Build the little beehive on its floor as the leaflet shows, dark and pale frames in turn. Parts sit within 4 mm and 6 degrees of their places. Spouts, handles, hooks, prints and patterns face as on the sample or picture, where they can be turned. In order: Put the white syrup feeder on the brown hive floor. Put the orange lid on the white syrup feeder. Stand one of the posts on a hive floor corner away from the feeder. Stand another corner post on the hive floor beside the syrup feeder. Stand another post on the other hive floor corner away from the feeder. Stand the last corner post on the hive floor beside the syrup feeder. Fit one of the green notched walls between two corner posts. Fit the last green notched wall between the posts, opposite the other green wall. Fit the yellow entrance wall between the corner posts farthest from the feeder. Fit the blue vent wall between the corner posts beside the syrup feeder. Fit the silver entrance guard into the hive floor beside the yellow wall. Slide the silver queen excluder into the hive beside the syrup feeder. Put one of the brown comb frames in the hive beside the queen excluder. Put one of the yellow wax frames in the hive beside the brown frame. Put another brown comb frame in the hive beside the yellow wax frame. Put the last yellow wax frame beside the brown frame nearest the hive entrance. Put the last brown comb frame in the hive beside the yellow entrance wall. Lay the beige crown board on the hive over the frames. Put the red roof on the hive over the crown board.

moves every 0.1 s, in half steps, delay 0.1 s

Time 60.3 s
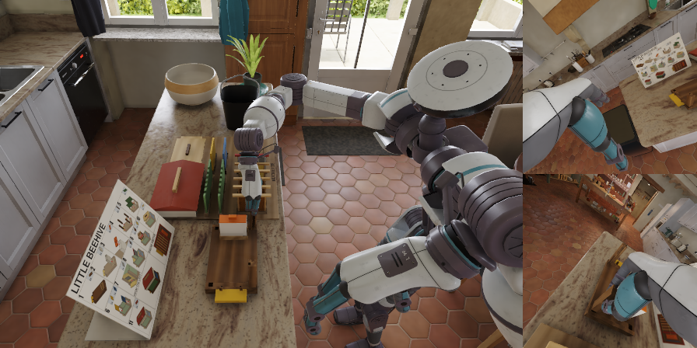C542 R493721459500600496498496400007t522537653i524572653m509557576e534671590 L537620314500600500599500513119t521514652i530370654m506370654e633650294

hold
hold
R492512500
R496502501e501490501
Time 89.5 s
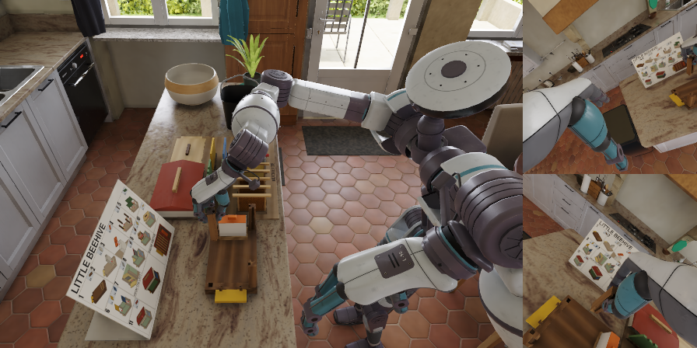C542 R462687416499600501401499483006t521540653i523577655m509555579e512643537 L536620314500600500599500513119t521514652i530370654m506370654e633650294

R487562427501520501500e489526409
R488576446501514501500e494536429
R490586457500510503500e497542446
R495588472e497546467
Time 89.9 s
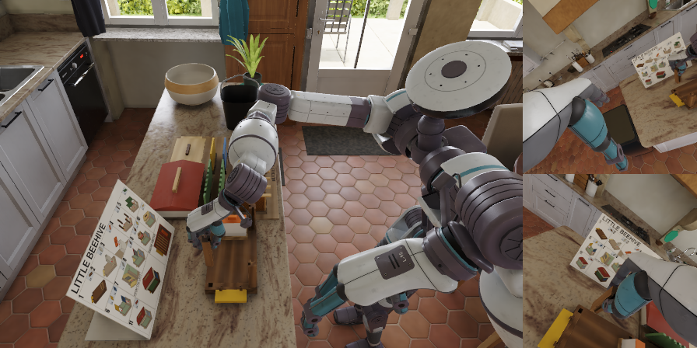C542 R460700401499600501400499496006t521540653i523577655m509555579e509647517 L536620314500600500599500513119t521514652i530370654m506370654e633650294

R498586486e496544481
R500562494500500500500
R500538500
R500518500
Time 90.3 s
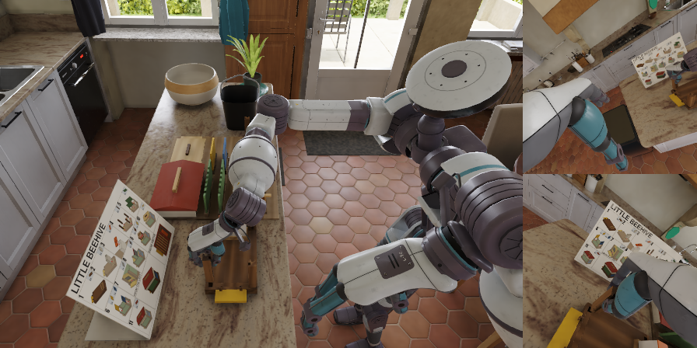C542 R459715398499600501400499498006t521540653i523577655m509555579e509656512 L536620314500600500599500513119t521514652i530370654m506370654e633650294

hold
R500500500
Rt504517494m500501500
hold
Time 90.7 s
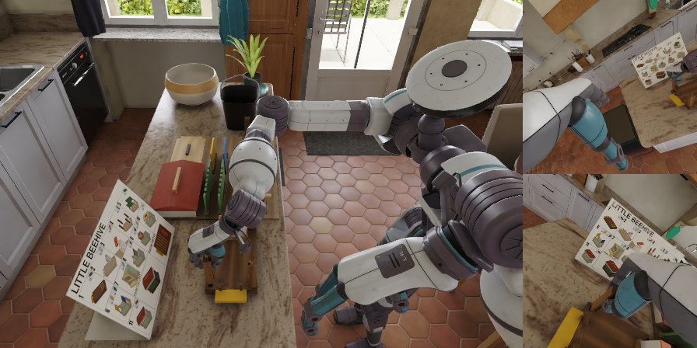C542 R459716398498600501400498498006t522540653i523577655m509555579e509657512 L536620314500600500599500513119t521514652i530370654m506370654e633649294

R499502499499504501500
R497504497497506500500
R499508496
R499508499500502500500
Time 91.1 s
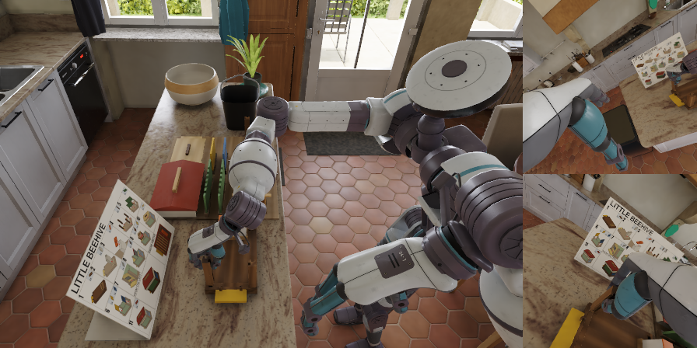C542 R459717398499600500400499501006t523540653i523577655m509556579e509658512 L536620314500600500599500513119t521514652i530370654m506370654e633649294

R500510500
R500510500
R500510500t502517495
R500510500
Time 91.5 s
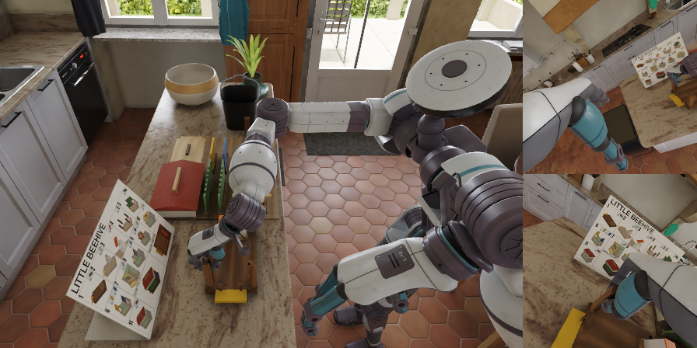C542 R459718398498600500400498501006t523540653i523577655m509556579e509659511 L536620314500600500599500513119t521514652i530370654m506370654e633649294

hold
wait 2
R500506500
R500502500
R500498500
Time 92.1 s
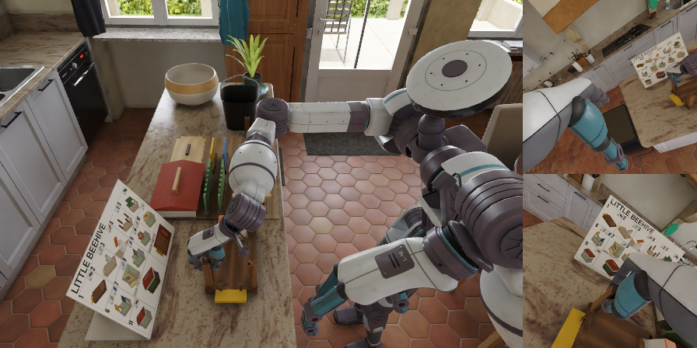C542 R459718398498600500400498501006t523540653i523577655m509556579e509659511 L536620314500600500599500513119t521514652i530370654m506370654e633649294

R500494500
hold
hold
hold
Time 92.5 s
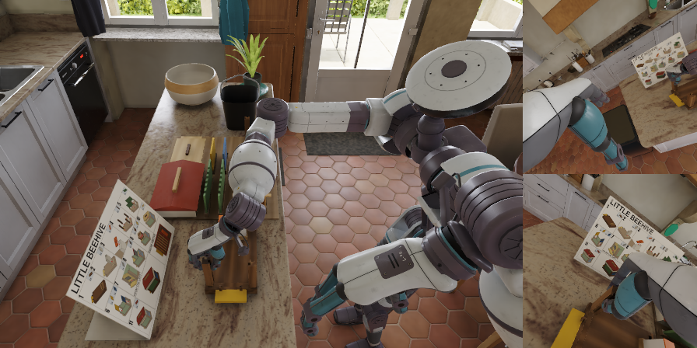C542 R459717398498600500400498501006t522540653i523577655m509556579e509659511 L536620314500600500599500513119t521514652i530370654m506370654e633650294

hold
R500496500500496503500
R501496499500494506500
R501500499
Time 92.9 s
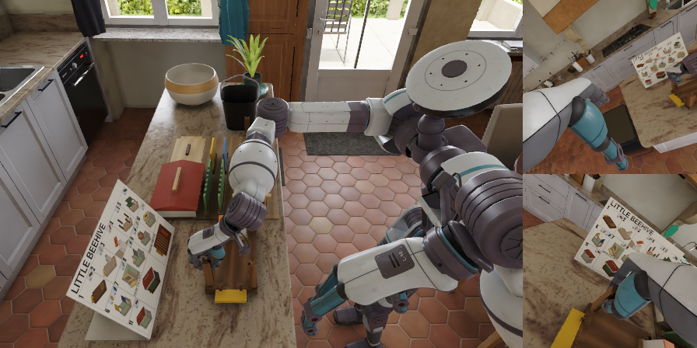C542 R459717398497600500400497499006t522540653i523577655m509556579e509658512 L536620314500600500599500513119t521514652i530370654m506370654e633649294

R501506501
R501510501
R500510500t501517495i503482494
R500510500e500498500
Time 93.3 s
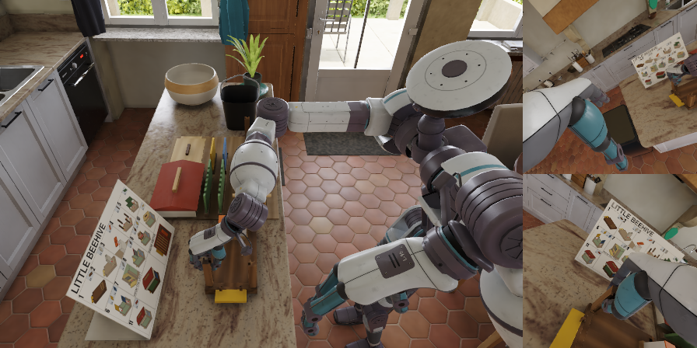C542 R459719398496600500400496498006t522540653i523577655m509556579e509659512 L536620314500600500599500513119t521514652i530370654m506370654e633649294

R500508500
R500508500
hold
hold
